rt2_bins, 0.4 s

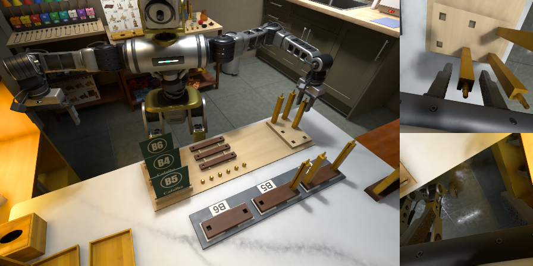R 249 -400 1032, 0 0 -100, 0 -100 0, 110. L 174 586 916, 0 0 -100, -96 -26 0, 46. Base. Camera 854 4 1512, -70 10 -71, 16 99 -1

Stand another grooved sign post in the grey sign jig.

0 128 128 128 128 128 128 0 128 128 122 128 128 128 149 128 128 128
